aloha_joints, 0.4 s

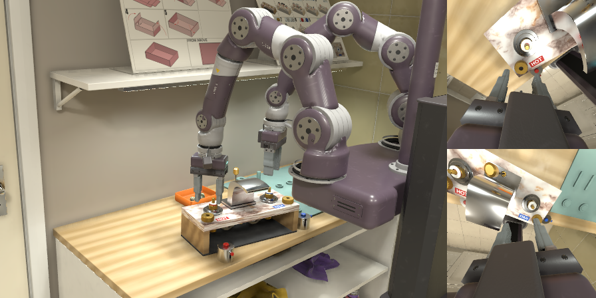R joints -33 18 32 100 0 29 9, 360 10 213, 0 0 -100, 41 -91 0, 50. L joints 7 21 39 102 0 19 -62, 388 232 163, -1 0 -100, -81 -58 1, 50. Torso joints 860. Base. Camera -564 1046 686, 71 -64 -29, -66 -75 4
[0.128, 0.360, 0.678, 1.773, -0.003, 0.339, -1.076, 0.53, -0.584, 0.320, 0.565, 1.750, 0.003, 0.499, 0.163, 0.53, 0.860, 0.000, 0.000, 0.000]

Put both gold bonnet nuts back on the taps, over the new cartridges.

[0.128, 0.361, 0.677, 1.772, 0.000, 0.340, -1.081, 0.53, -0.470, 0.306, 0.683, 1.861, 0.000, 0.289, -0.130, 0.53, 0.860, 0.000, 0.000, 0.000]
